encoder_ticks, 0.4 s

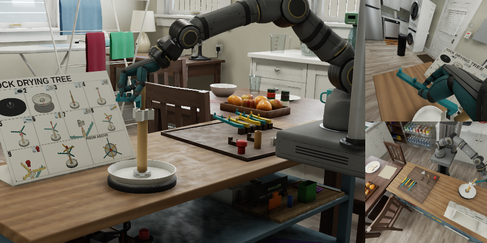R joints -53 41 16 68 -26 26 59, 343 583 253, -19 42 -89, 88 48 4, 0, tips 13 31 103, 13 50 104, 6 37 53. Torso joints 579. Base. Camera -715 1465 495, 69 -70 -21, -71 -70 2
1450,2515,2229,2827,1752,2349,2721,0,13,31,103,13,50,104,6,37,53,579,0,0,2048

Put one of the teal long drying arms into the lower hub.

1456,2513,2232,2832,1754,2344,2717,0,14,44,98,15,37,99,6,37,53,579,0,0,2048
